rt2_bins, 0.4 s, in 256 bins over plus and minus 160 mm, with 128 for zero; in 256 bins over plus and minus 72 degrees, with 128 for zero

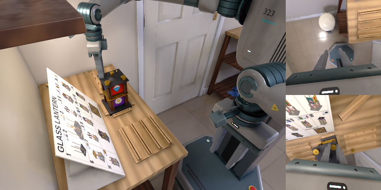R 600 -407 187, 0 0 -100, -35 -94 -1, 22. L 407 140 178, 0 0 -100, 6 -100 0, 46. Base. Camera 719 265 630, -33 -67 -66, -90 45 -1

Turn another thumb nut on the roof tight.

0 128 128 128 128 128 113 228 128 128 128 128 128 128 164 128 128 128
